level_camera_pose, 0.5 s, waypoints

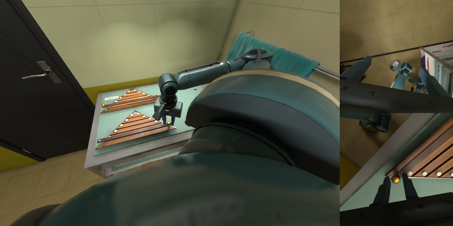R -6 431 327, 0 100 0, -97 0 23, 28. L -486 265 -246, -1 100 0, 13 0 99, 110. Base. Head -51 48. Camera 503, 0 75 67, 100 0 0
R499608332500600500403500523028 L379566189499600500513500599110 B500500500 E500500

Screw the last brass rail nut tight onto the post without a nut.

R501602336500600500403500523035
